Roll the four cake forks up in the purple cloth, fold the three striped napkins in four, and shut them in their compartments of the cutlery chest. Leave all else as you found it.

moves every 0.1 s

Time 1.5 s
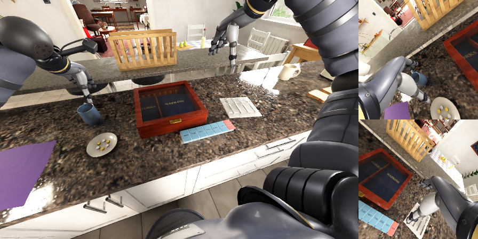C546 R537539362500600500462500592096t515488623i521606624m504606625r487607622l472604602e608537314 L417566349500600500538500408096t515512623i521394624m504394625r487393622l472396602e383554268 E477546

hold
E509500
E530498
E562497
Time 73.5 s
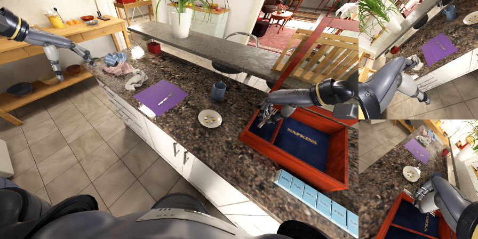C552 R576586320501600499429501570005t515534624i521555626m504554625r487552622l472552609e639553238 L408559356500600500439500421096t515512623i521394624m504394625r487393622l472396602e369555277 E506552

R457503527500499501500e492503551
R456503527500498501500e487501552
R456503527
R456503527501499500500
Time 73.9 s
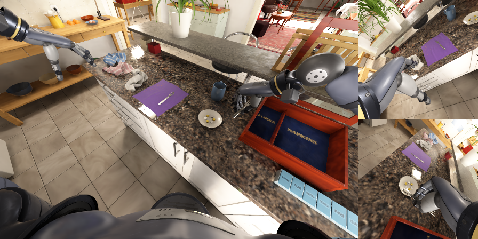C552 R557587332500600499427501569005t515534624i521555626m504554625r487552622l472552609e634554261 L408559356500600500439500421096t515512623i521394624m504394625r487393622l472396602e369555277 E506552

R457503527501499500500
R457503527
R457503527500498500500e470499544
R457503527t498512496r500497499e469498540
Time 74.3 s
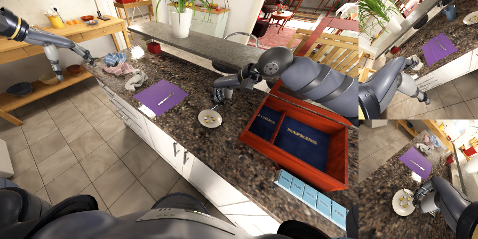C552 R538589344501600499425501567005t515534624i521555626m504554625r487552622l472552609e622555282 L408559356500600500439500421096t515512623i521394624m504394625r487393622l472396602e369555277 E506552

R457503527501499500500e467498537
R457503527501499500500
R457502527501499500500
R456503527501499501500
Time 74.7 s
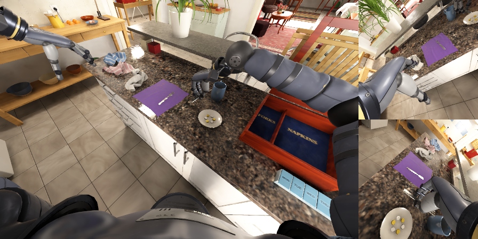C552 R519590356501600499424501566005t515534624i521555626m504554625r487551622l472552609e607554297 L408559356500600500439500421096t515512623i521394624m504394625r487393622l472396602e369555277 E506552

R457503527501498500500
R457504527
R457504527500499500500
R458509527500499501500e455500517
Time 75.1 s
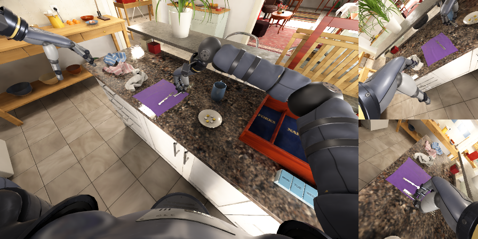C552 R500592368501600499423502564005t515534624i521555626m504554625r487551622l472552609e587555308 L408559356500600500439500421096t515512623i521394624m504394625r487393622l472396602e369555277 E506552

R460514527501499501500r501496498
R462520526
R465527524
R471534521
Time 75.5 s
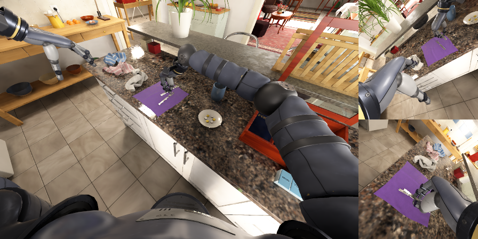C552 R484602379500600499422501563005t515534624i521555626m504554625r487551622l472552609e566558314 L408559356500600500439500421096t515512623i521394624m504394625r487393622l472396602e369555277 E506552

R477539518
R487536511
R496528505
R501515501
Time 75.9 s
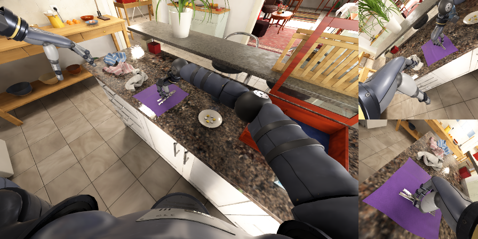C552 R479615383500600499422501563005t515534624i521555626m504554625r487551622l472552609e555565313 L408559356500600500439500421096t515512623i521394624m504394625r487393622l472396602e369555277 E506552

R501505500
hold
hold
hold
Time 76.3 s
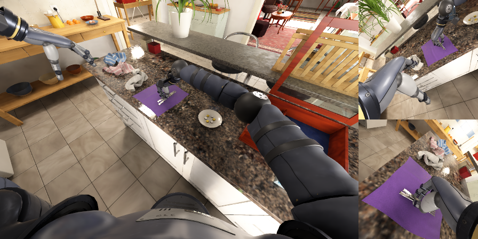C552 R479616384500600500423500563005t515534624i521555626m504554625r487551622l472552609e555566313 L408559356500600500439500421096t515512623i521394624m504394625r487393622l472396602e369555277 E506552

R501501500
R501503499
R500504499
R500504500m500499500
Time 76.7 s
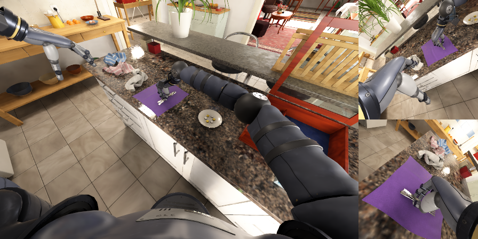C552 R479617383500600500423500563005t515534624i521555626m504554625r487551622l472552609e555567313 L408559356500600500439500421096t515512623i521394624m504394625r487393622l472396602e369555277 E506552

R500503500
hold
hold
hold
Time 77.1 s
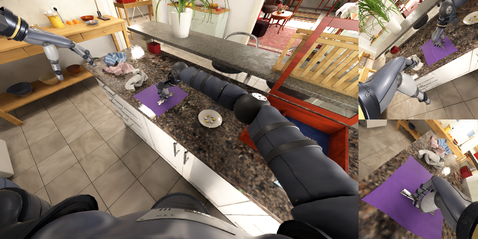C552 R479618383500600500423500563006t515534624i521555626m504555626r487550621l472552609e554567313 L408559356500600500439500421096t515512623i521394624m504394625r487393622l472396602e369555277 E506552

Rt500506498i500495498r500499500
Rt501500500i500499500m500499500r500501500
Rt500498500i500502500m500502500r500502500l500502500
Rt500498500i500503500m500503500r500504500l500503500
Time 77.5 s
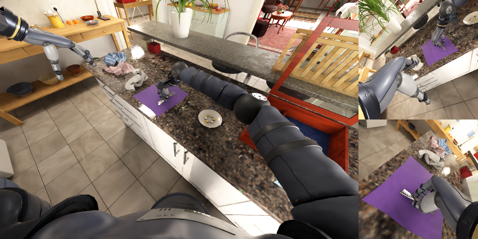C552 R479618383500600500423500563009t515532624i521556626m504556626r487551621l472552609e555567313 L408559356500600500439500421096t515512623i521394624m504394625r487393622l472396602e369555277 E506552

Rt499497500i500504500m500505500r500505500l500505500
Rt500493500i500511500m500510500r500512500l500509500
Ri500511500m500510500l499512501
Rt500496500r500510500
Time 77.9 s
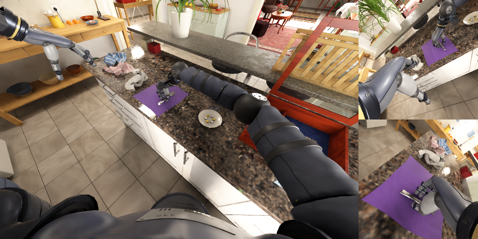C552 R479618383500600500423500563025t515526624i521566626m504566626r487562621l472563609e555567313 L408559356500600500439500421096t515512623i521394624m504394625r487393622l472396602e369555277 E506552

Rr500507500l500509500
hold
hold
Ri500499500
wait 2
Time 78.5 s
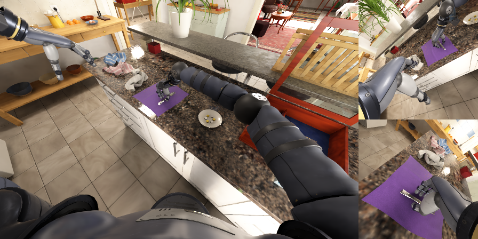C552 R479618383500600500423500563027t515525624i521567626m504568626r487568621l472570609e555567313 L408559356500600500439500421096t515512623i521394624m504394625r487393622l472396602e369555277 E506552

hold
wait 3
R500494499
R501487499e503490502
R503480499
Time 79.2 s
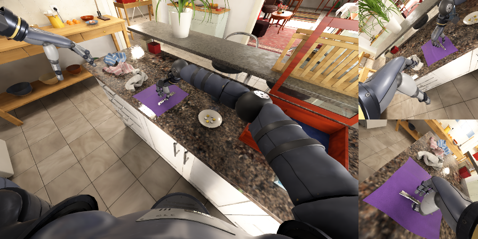C552 R479614383500600500423500563027t515525624i521567626m504568626r487568621l472570609e555565313 L408559356500600500439500421096t515512623i521394624m504394625r487393622l472396602e369555277 E506552

R504475498
R503473497e507483502
R503474498e507481501
R502479498
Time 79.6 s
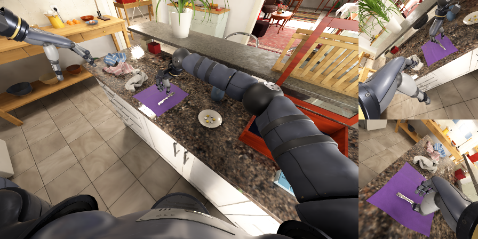C552 R481603382500600500423500563027t515525624i521567626m504568626r487568621l472570609e558559314 L408559356500600500439500421096t515512623i521394624m504394625r487393622l472396602e369555277 E506552

R502485499
R501492499
hold
hold
hold
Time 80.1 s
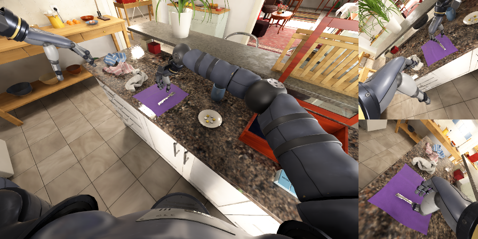C552 R481600382500600500423500563027t515525624i521567626m504568626r487568621l472570609e559556314 L408559356500600500439500421096t515512623i521394624m504394625r487393622l472396602e369555277 E506552

R509495495
R518489489
R529482483
R536478478
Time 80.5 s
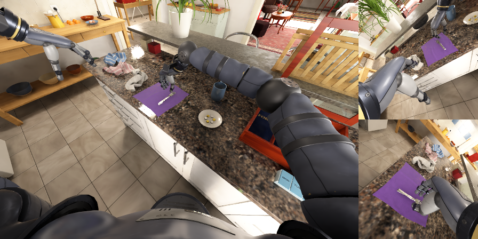C552 R488596378500600500423500563027t515525624i521567626m504568626r487568621l472570609e569555313 L408559356500600500439500421096t515512623i521394624m504394625r487393622l472396602e369555276 E506552

R540477476
R540480475e547489486
R541485474
R542490473500501500500
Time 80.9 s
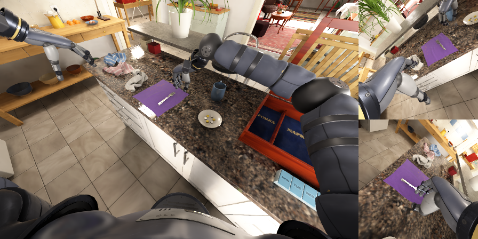C552 R505588367500600500423500563027t515525624i521567626m504568626r487568621l472570609e590551307 L408560356500600500439500421096t515512623i521394624m504394625r487393622l472396602e369555276 E506552

R544495472
R544497472499502500500
R544498472
R543499472499501500500e539499468
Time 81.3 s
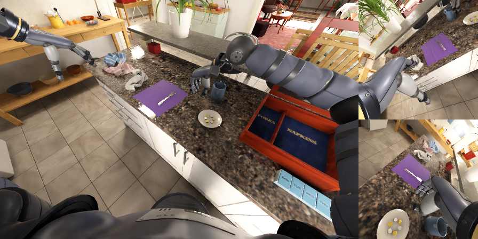C552 R524586355500600501424499565027t515525624i521567626m504568626r487568621l472570609e608552296 L408559356500600500439500421096t515512623i521394624m504394625r487393622l472396602e369555276 E506552

R543499472499501499500
R544498472499502499500
R544499472
R543499472500501500500
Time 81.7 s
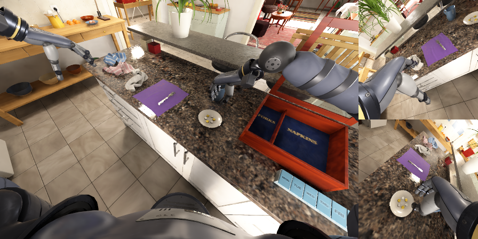C552 R543586343500600500426500567027t515525624i521567626m504568626r487568621l472570609e624552280 L408559356500600500439500421096t515512623i521394624m504394625r487393622l472396602e369555277 E506552

R543499472500501500500
R543499472499501500500
R543499472499502500500
R543498473
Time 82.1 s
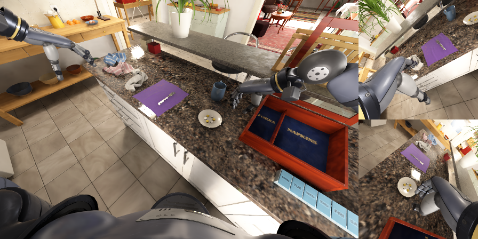C552 R561585330500600501427500569027t515525624i521567626m504568626r487568621l472570609e634553259 L408559356500600500439500421096t515512623i521394624m504394625r487393622l472396602e369555277 E506552

R543499473499501500500
R543499472499501500500
R543499472500502500500
R543499472
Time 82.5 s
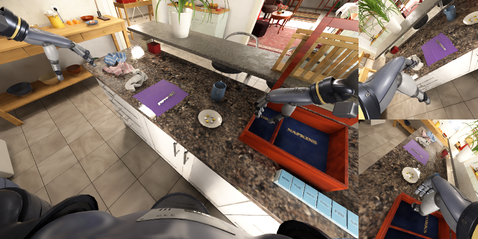C552 R580585318500600501429500570027t515525624i521567626m504568626r487568621l472570609e639552236 L408559356500600500439500421096t515512623i521394624m504394625r487393622l472396602e369555277 E506552

R542499471500501500500
R541500471499502500500
R540501469499502500500e494498454
R539502467e491501455
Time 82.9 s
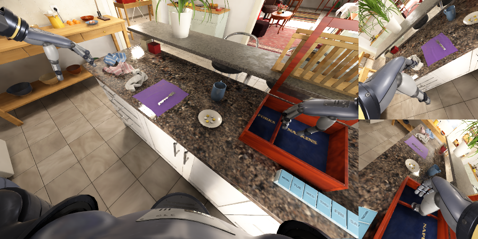C552 R598585305500600500431500572027t515525624i521567626m504568626r487568621l472570609e637550214 L408559356500600500439500421096t515512623i521394624m504394625r487393622l472396602e369555277 E506552

R538502466500502499500
R537502465
R537502465499502500500
R537502465499502500500
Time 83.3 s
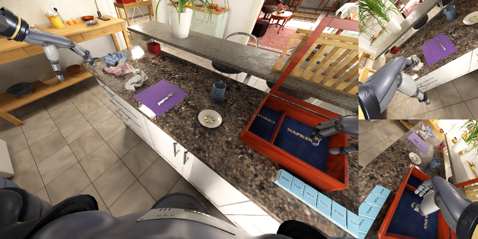C552 R614586290500600500433500574027t515525624i521567626m504568626r487568621l472570609e631551196 L408559356500600500439500421096t515512623i521394624m504394625r487393622l472396602e369555277 E506552

R538502465500502500500
R538502466500502500500e486503476
R537503466e487504479
R537503465499502499500e489505483
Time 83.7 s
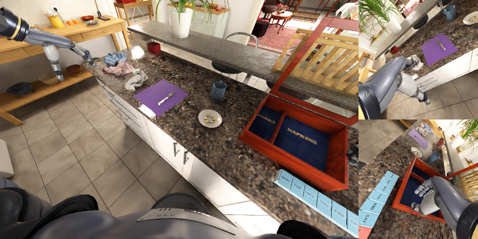C552 R630587275500600501435499576027t515525624i521567626m504568626r487568621l472570609e625551185 L408559356500600500439500421096t515512623i521394624m504394625r487393622l472396602e369555277 E506552

R538502465499502499500e489503485
R537502465500502500500
R537503465500502500500
R537503466
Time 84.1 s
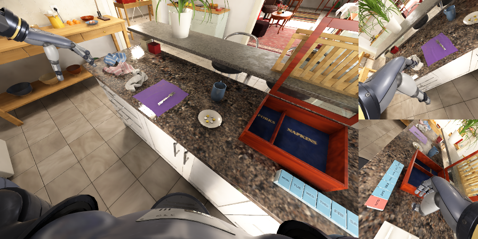C552 R647588259500600501437499578027t515525624i521567626m504568626r487568621l472570609e620553179 L408559356500600500439500421096t515512623i521394624m504394625r487393622l472396602e369555277 E506552

R538502466499502500500
R538502466
R537504466499502499500
R537507466499502499500
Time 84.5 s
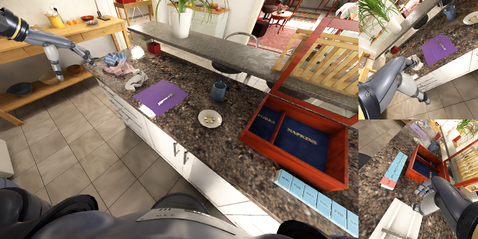C552 R663589244500600500439499579027t515525624i521567626m504568626r487568621l472570609e620553179 L408559356500600500439500421096t515512623i521394624m504394625r487393622l472396602e369555277 E506552

R536514468
R534523473
R529533479
R522539485
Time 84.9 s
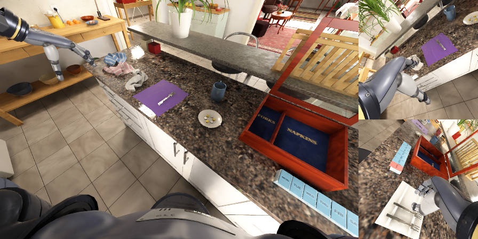C552 R677599232499600500440500580027t515525624i521567626m504568626r487568621l472570609e624554184 L408559356500600500439500421096t515512623i521394624m504394625r487393622l472396602e369555277 E506552

R513536491
R506527496
R502514498
hold
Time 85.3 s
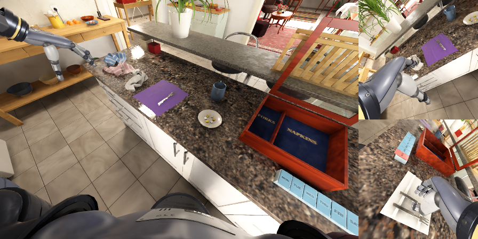C552 R681611229500600500440500580027t515525624i521567626m504568626r487568621l472570609e626558187 L408559356500600500439500421096t515512623i521394624m504394625r487393622l472396602e369555277 E506552

hold
hold
R500502500500501500500
R500505500
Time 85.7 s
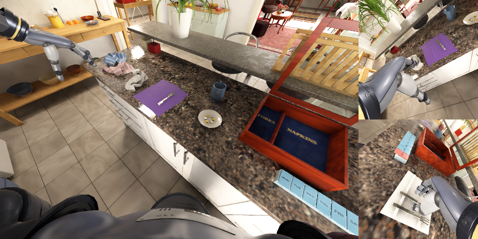C552 R681611229500600500441500580027t515525624i521567626m504568626r487568621l472570609e626558187 L408559356500600500439500421096t515512623i521394624m504394625r487393622l472396602e369555277 E506552

R500508500
R500509500
R500509501
R499510501
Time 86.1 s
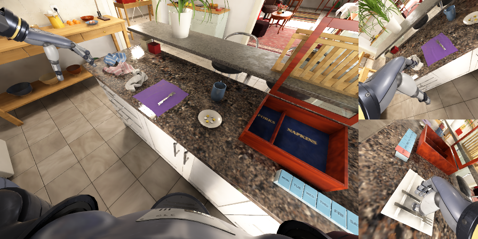C552 R681615229500600500441500580027t515525624i521567626m504568626r487568621l472570609e626559187 L408559356500600500439500421096t515512623i521394624m504394625r487393622l472396602e369555277 E506552

R499508500501500500500
R500506499
hold
hold
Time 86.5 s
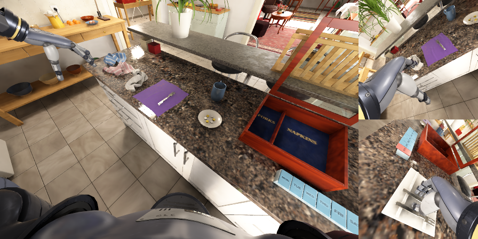C552 R681618229500600501440500580027t515525624i521567626m504568626r487568621l472570609e626560187 L408559356500600500439500421096t515512623i521394624m504394625r487393622l472396602e369555277 E506552

hold
Rt500504501i500493500m500494500r500496500l500495500
hold
Rt500505500i500493499m500494499r500496500l500495500
Rt500506499i500493499m500494499r500496500l501495500
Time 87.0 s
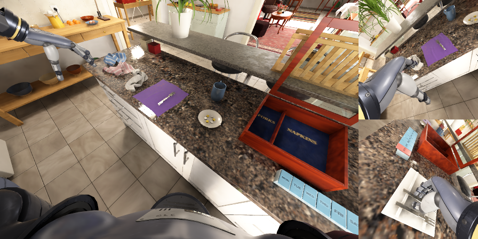C552 R681617229500600501440500580016t515530625i521560625m504562625r487564621l472565609e626560187 L408559356500600500439500421096t515512623i521394624m504394625r487393622l472396602e369555277 E506552

Rt500507500i500494500m500494500r500496500l501495500
Rt500505500r500496500l500495500
Rt500504500i500495500m500495500r500496500l500495500
Rt500500499i500499500m500494500r500496500l500495500
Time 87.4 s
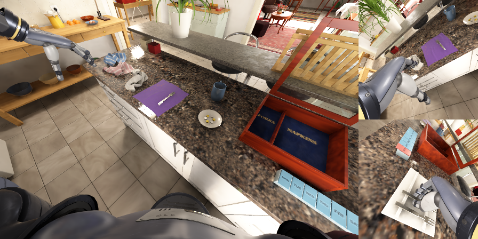C552 R681617229500600501440500580007t515533625i521556626m504556626r487559621l472559609e626560187 L408559356500600500439500421096t515512623i521394624m504394625r487393622l472396602e369555277 E506552

Rt501507498i499496498m500499499r500490500l500493500
Rt501513496i499494497m501499498
Rt502518494i499492497m501499498
Rm501497498r501498499
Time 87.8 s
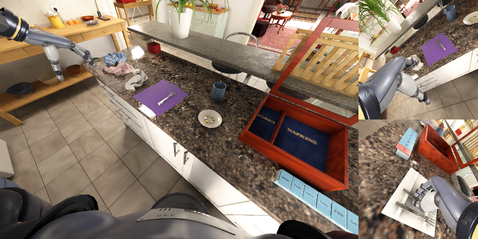C552 R681617229500600501440500580005t516535624i521556626m504556625r487552622l472553609e626560187 L408559356500600500439500421096t515512623i521394624m504394625r487393622l472396602e369555277 E506552

Rt501515495m500497499r501497499
Ri500490496
Rt500514496r501498499
Rr501497499
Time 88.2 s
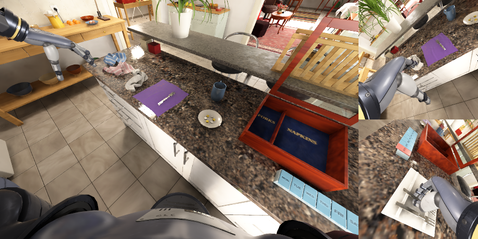C552 R681617229500600501440500580005t516535624i522556626m504555625r487552622l472552609e626560187 L408559356500600500439500421096t515512623i521394624m504394625r487393622l472396602e369555277 E506552

hold
hold
R500497500
R500493500
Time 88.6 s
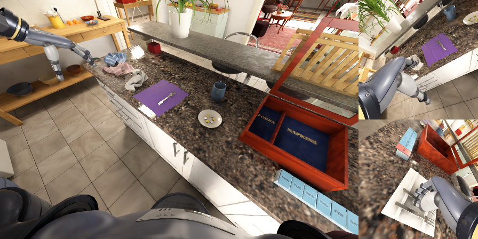C552 R681617229500600501441500580005t516535625i522556626m504555625r488552622l472552609e626560187 L408559356500600500439500421096t515512623i521394624m504394625r487393622l472396602e369555277 E506552

R499489500
R499486500
R500484500
R500485500
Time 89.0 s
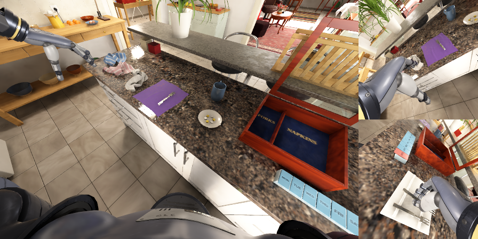C552 R681611229500600501441500580005t516535625i522556626m504555625r488552622l472552609e625558186 L408559356500600500439500421096t515512623i521394624m504394625r487393622l472396602e369555277 E506552

R500488500
R500491500
R500495500
Rt499515495m500498499
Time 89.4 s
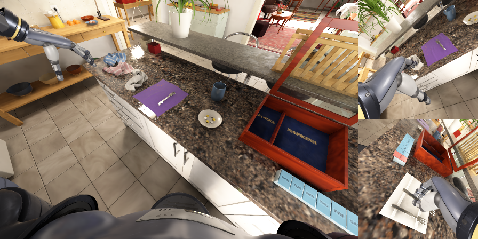C552 R681607229500600501441500580005t516535625i522556626m504555625r488552622l472552609e625557186 L408559356500600500439500421096t515512623i521394624m504394625r487393622l472396602e369555277 E506552

hold
hold
R498490504
R495478508
R492466513i499491497r500496498
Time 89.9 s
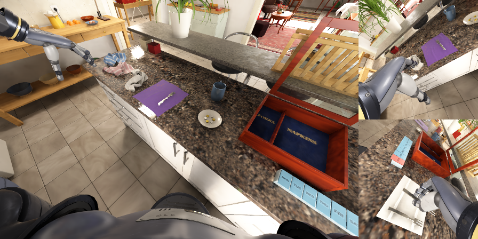C552 R679601231500600500440500580005t516535625i522556626m504555625r488552622l472552609e625556186 L408559356500600500439500421096t515512623i521394624m504394625r487393622l472396602e369555277 E506552

R488459518
R480463524
R472473528500499500500
R466485532500498500500
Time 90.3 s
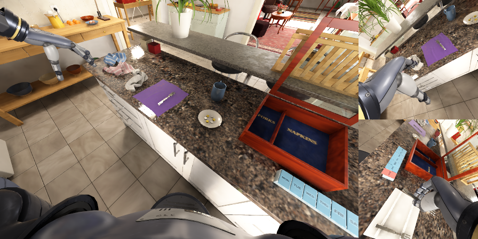C552 R670587242501600500440500580005t516535625i522556626m504555625r487551622l472552609e624552184 L408559356500600500439500421096t515512623i521394624m504394625r487393622l472396602e369555277 E506552

R462494534
R461499534500498501500
R461500533
R461499534501498500500
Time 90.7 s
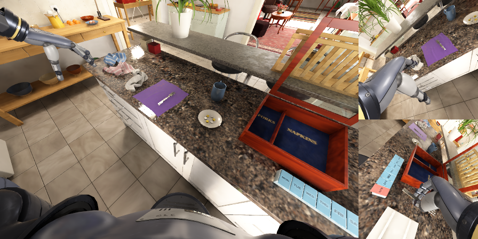C552 R653586257500600499438501578005t516535625i522556626m504555625r487551622l472552609e622552182 L408559356500600500439500421096t515512623i521394624m504394625r487393622l472396602e369555277 E506552

R461499534501498500500
R461499534
R461499533500498501500
R461499533t498514495m500499500r501496498
